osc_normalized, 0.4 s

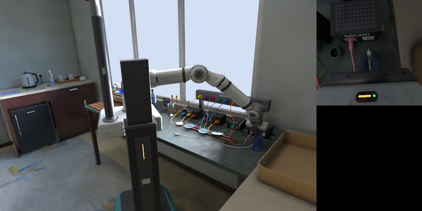R -185 -727 40, 25 -42 -87, -86 -52 0, 11. Base. Camera -1116 99 615, 93 -20 -30, -23 -97 -6

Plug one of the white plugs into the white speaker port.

[0.022, -0.053, 0.008, 0.000, 0.000, 0.000, 1.00, 0.000, 0.000, 0.000]
